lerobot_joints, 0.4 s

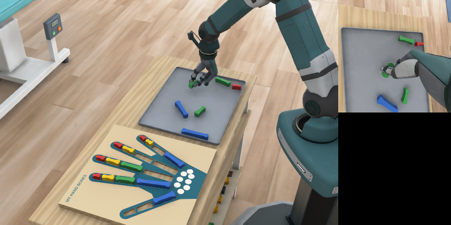R joints 64 30 109 41 108, 298 -427 49, 60 8 -80, -79 -11 -60, 0, tips 48 43 120, 20 45 120, 5 41 64. Torso joints 530. Base. Camera 727 819 1001, -19 -75 -64, -97 25 0
{"j1.pos": 64.0, "j2.pos": 30.2, "j3.pos": 108.9, "j4.pos": 40.9, "j5.pos": 108.2, "grip.pos": 0, "thumb_x.pos": 47.5, "thumb_y.pos": 42.8, "thumb_z.pos": 120.4, "index_x.pos": 20.5, "index_y.pos": 45.3, "index_z.pos": 119.8, "middle_x.pos": 5.4, "middle_y.pos": 40.6, "middle_z.pos": 64.3, "t1.pos": 530.2, "forward.pos": 0.0, "left.pos": 0.0, "turn_left.pos": 0.0}

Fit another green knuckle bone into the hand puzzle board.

{"j1.pos": 63.6, "j2.pos": 29.3, "j3.pos": 109.3, "j4.pos": 41.5, "j5.pos": 107.1, "grip.pos": 0, "thumb_x.pos": 45.5, "thumb_y.pos": 44.2, "thumb_z.pos": 120.4, "index_x.pos": 20.4, "index_y.pos": 45.0, "index_z.pos": 119.3, "middle_x.pos": 5.4, "middle_y.pos": 39.9, "middle_z.pos": 64.6, "t1.pos": 530.2, "forward.pos": 0.1, "left.pos": 0.0, "turn_left.pos": 0.0}
